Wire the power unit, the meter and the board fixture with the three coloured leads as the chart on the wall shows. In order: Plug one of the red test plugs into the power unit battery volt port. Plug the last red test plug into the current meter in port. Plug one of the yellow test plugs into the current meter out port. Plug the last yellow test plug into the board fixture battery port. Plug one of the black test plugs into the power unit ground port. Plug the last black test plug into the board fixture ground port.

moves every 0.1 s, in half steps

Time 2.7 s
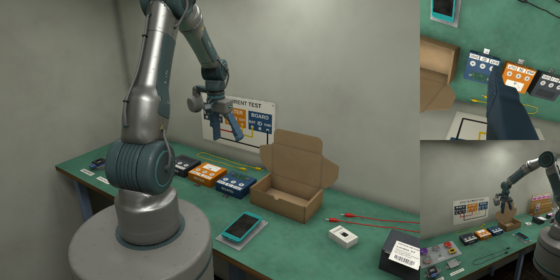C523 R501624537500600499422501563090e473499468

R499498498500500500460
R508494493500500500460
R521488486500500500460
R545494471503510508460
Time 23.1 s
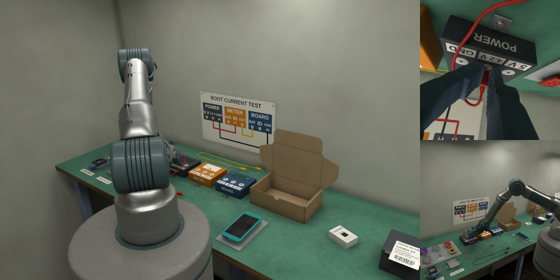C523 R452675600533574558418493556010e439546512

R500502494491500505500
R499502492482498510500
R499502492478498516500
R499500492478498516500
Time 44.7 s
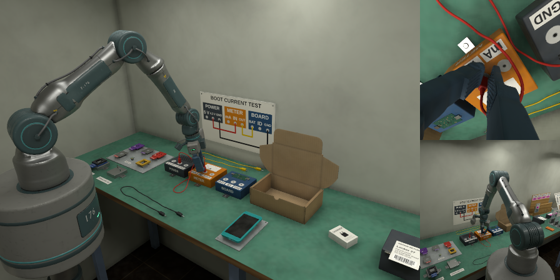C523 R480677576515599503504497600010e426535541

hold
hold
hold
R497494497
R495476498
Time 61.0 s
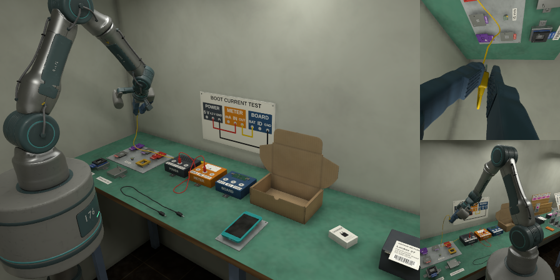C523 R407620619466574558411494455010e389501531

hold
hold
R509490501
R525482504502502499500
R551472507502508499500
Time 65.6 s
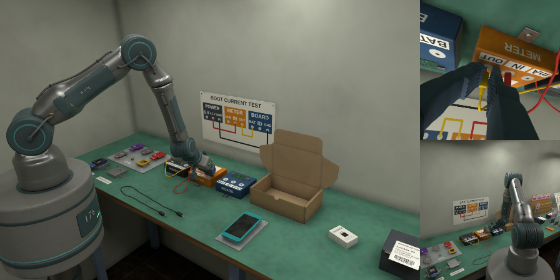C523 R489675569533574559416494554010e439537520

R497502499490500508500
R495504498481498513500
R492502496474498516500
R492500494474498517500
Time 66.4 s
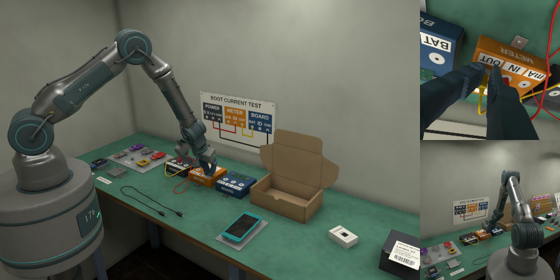C523 R488676567515593534417494555010e435533525

R494496496481498513500
R494500496479498514500
R494504496476498515500
R497508499482500510500
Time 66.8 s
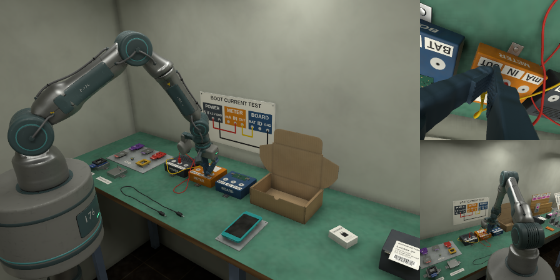C523 R487676565506598520417494555000e434534528

R497512503
R498512505
R498506507500498500500
hold
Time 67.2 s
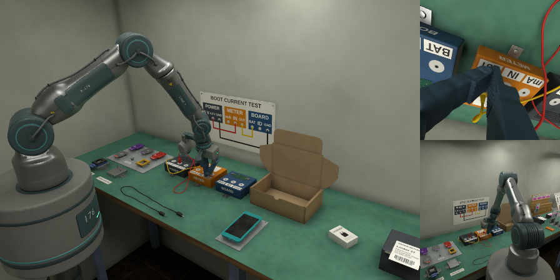C523 R487677565505598518417494555000e435536529

hold
R498498501500500500500
hold
R498498501
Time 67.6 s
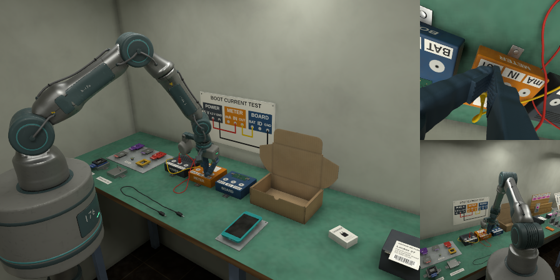C523 R487677565505598518417494555000e434536529

hold
hold
R497496499500500500500
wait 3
R497496499
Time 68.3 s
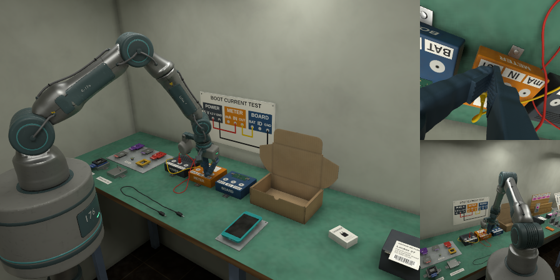C523 R487677565505598517417495555000e434536529

hold
hold
hold
hold
R497498499500500500525
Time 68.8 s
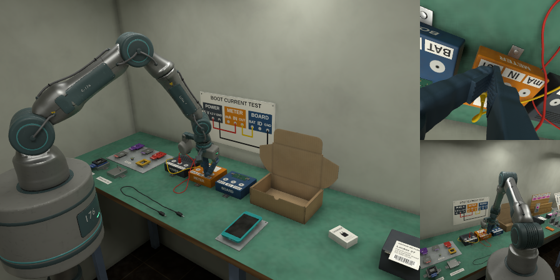C523 R487677565505598518417494555000e434536529

hold
hold
hold
R494496500
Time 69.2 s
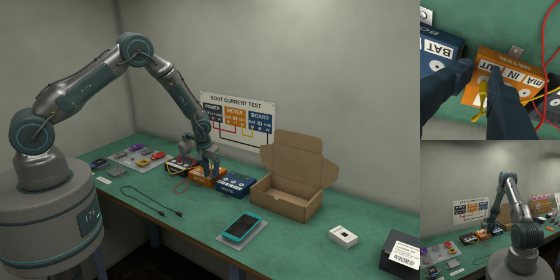C523 R487677565505598517417494555025e434536529

R487494507
R488492513501502497500
R497490516499508492500
R508490516499510490500
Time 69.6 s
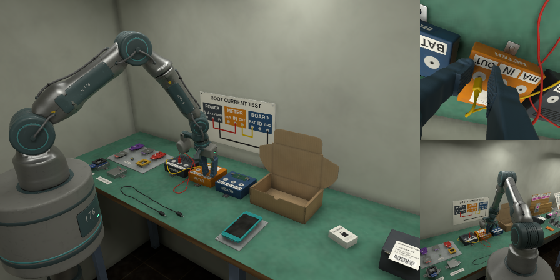C523 R486676568508598517418496557025e433534530

R516490522
R518492521499502498500
R517494511
R511496502
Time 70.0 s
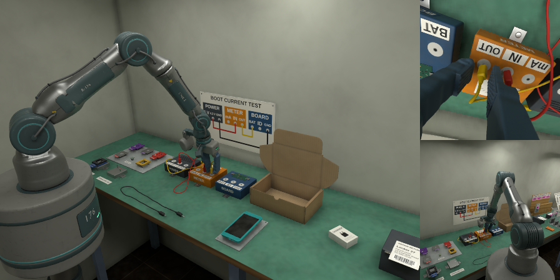C523 R490675572510598516419499559025e432536532

hold
R499496498
R497496499500500500475
hold
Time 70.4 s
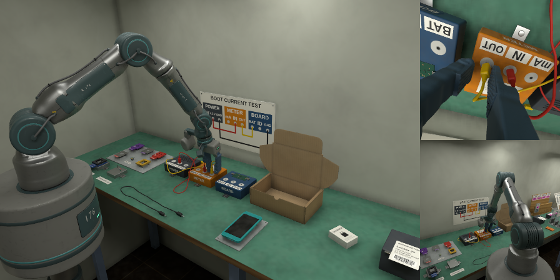C523 R491675572510598516420499559025e433536532

hold
hold
hold
hold
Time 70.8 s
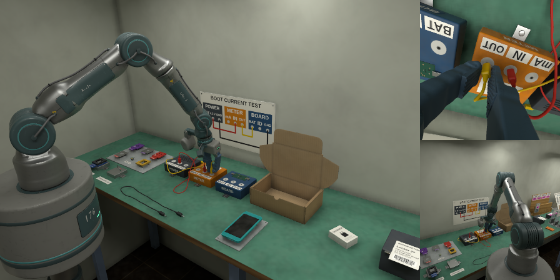C523 R491675572511598516419499559014e433536532

hold
R497500499
R497506499
R497510499
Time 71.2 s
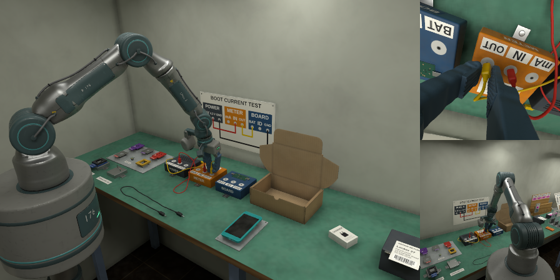C523 R491675572511598516419499559014e433536532

R497516499
R497520499
R497520499
R497520499
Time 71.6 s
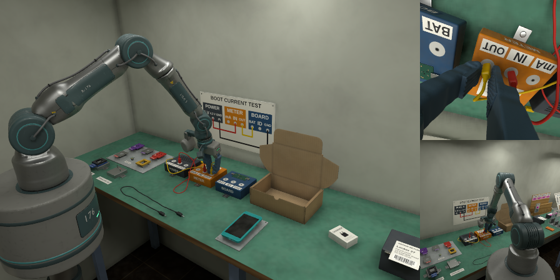C523 R491677571511598516419499559014e433537533

R496522499
hold
hold
R496514499
R496504499
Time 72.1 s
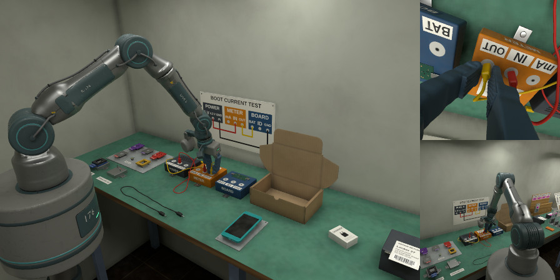C523 R491677571511598516419500559014e433538533

R496498499
R496496499
R496494499
hold
hold
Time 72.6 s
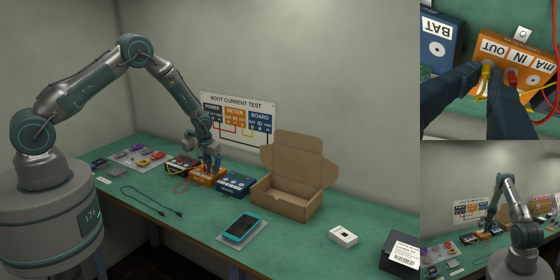C523 R491677571511598516419499559014e433537533

R496494499502500499510
R496494499500500500508
hold
R499498498
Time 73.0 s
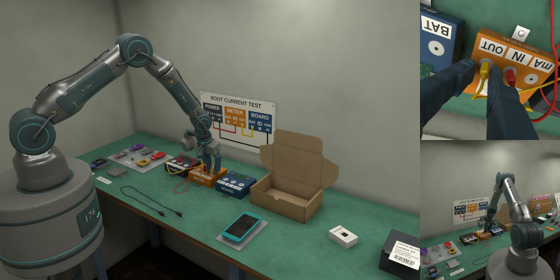C523 R491676572511598516419499559022e433537533

R499492496
R495476498
R494448500500498500500
R494418502496492499500
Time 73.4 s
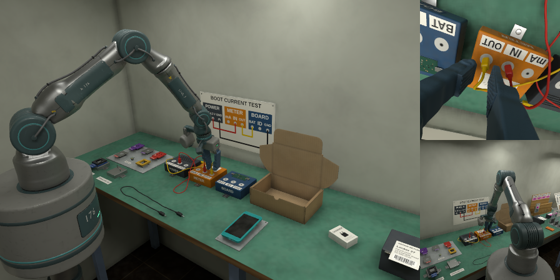C523 R490670572510598516419499558022e431533532

R494402508485482499500
R495404521467468497500
R494420538453456493500
R491440552448450491500
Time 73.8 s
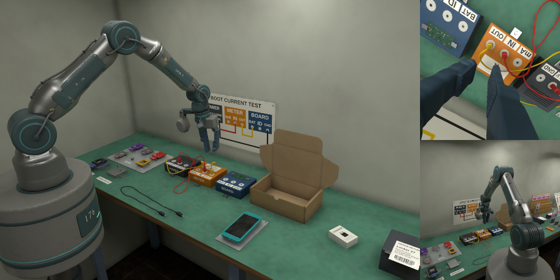C523 R490652577512599495407513535022e423526536

R484458563450450490500
R479474573451448492500
R475486581453448493500
R471498586454446495500
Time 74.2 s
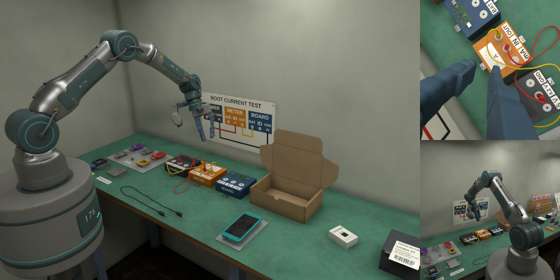C523 R486648593524592469403523494022e417535552

R469508587454444497500
R468520585456444501500
R470536578455446503500
R473552567453448506500
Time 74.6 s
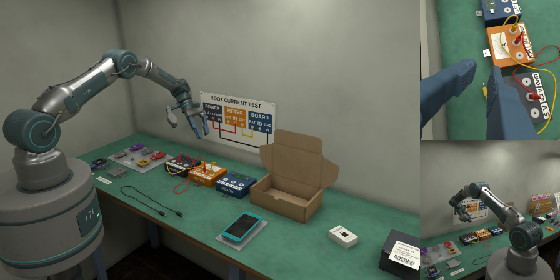C523 R481651608536581455412515456022e410553568

R476568553452448508500
R483584536452450508500
R489592517458454506500
R494588502465462504500
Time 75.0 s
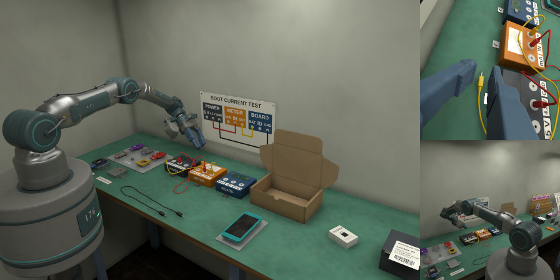C523 R478670617551566444435487425022e405581578

R500566494477474502500
R499546492
R499524492
hold
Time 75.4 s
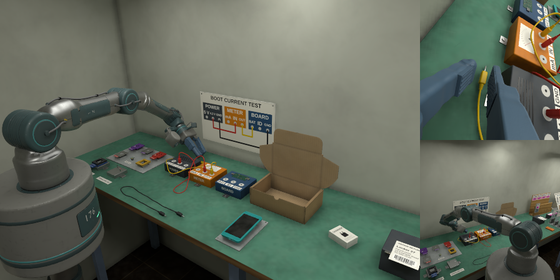C523 R478679616555562444441481422022e403592579

hold
hold
R500500494
R501502491
R502508487500498500500
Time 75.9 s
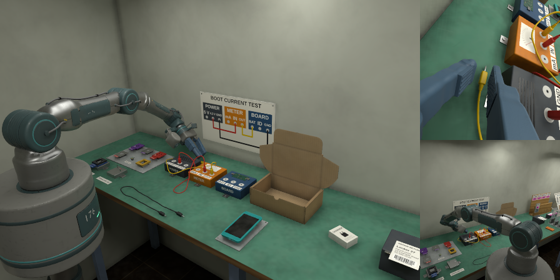C523 R479679616555562444441481422022e404592579

R501510485
R501514485
R502514489500498500500
R500516489
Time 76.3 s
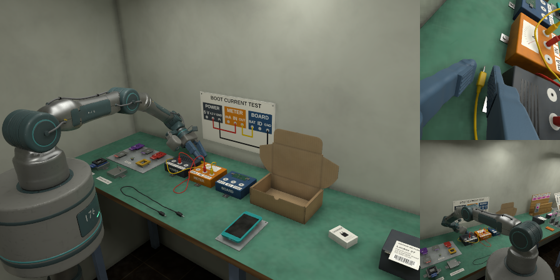C523 R480683614555562445442481421022e405592578

R499514492
R498510494
R499506496
hold
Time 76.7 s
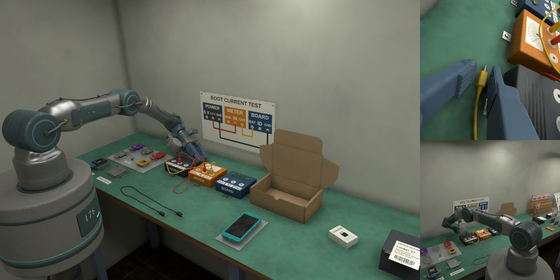C523 R480685613556562445442481421022e405594578

R496502495
R496502495498500501479
hold
hold
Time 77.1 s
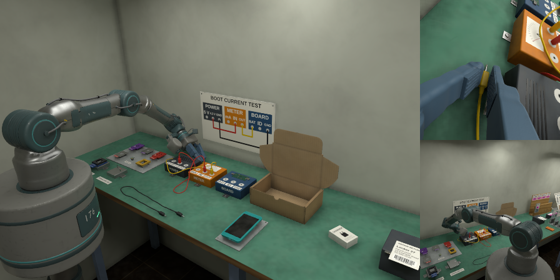C523 R480685613556562445442481421011e405594578

hold
R496500495
R495490498
R494476500
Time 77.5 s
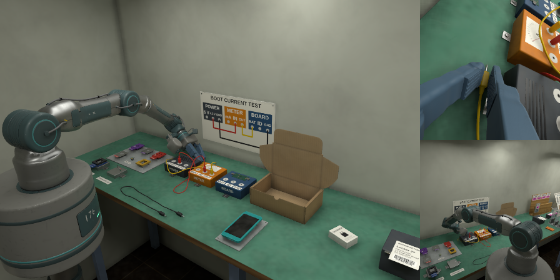C523 R480685613556562444442481421010e405594578

R494458506
R494450508
R494456508
R496468506
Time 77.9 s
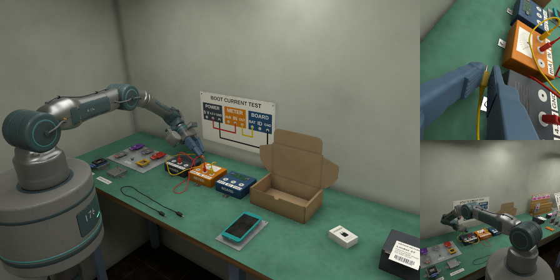C523 R479677615556562445442481421010e404588579

R496482501
hold
hold
hold
R497478497
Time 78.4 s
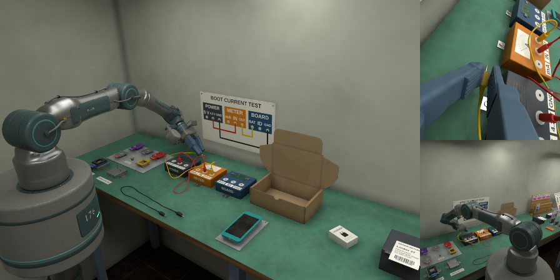C523 R479676616556562444442481421010e404587579

R494454496
R488418491
R479394484503502501500
R471378476511510502500
